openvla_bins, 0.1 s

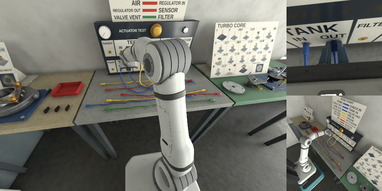R -117 -221 774, -10 4 99, 99 -10 11, 12. Base. Camera 1278, 0 -72 -69

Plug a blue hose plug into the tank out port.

128 128 128 129 127 127 54 128 128 128
